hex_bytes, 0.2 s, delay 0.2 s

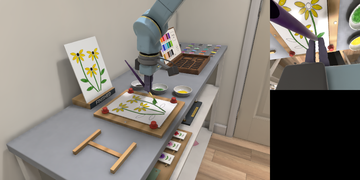R 29 279 593, -6 100 5, 51 -1 86, 7. Camera 355, -2 44 90, 100 5 0

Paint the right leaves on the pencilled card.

80C7C3828800800800FF9
